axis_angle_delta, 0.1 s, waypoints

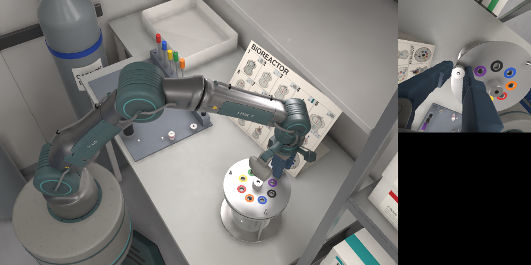R 398 -512 206, 0 0 -100, -98 19 0, 25. Base. Camera -247 -668 1223, 50 34 -80, 56 -83 0

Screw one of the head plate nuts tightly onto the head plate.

position: 0.2 0.5 0.0; rotation: 0.01 -0.01 -1.00 18.1; gripper: 1.4
base: 0.0 0.0 0.0
